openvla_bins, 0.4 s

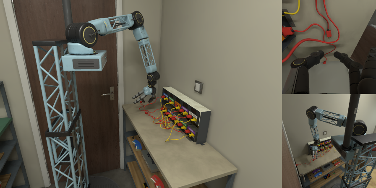R 56 64 1624, -17 75 64, -96 1 -28, 30, tips 0 -28 176, 30 124 158, 0 25 178, -30 125 157. Base. Camera 737, 2 -94 -34

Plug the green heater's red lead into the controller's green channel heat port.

129 159 145 133 87 102 49 128 128 128 128 128 128 128 128 128 128 128 128 128 128 128
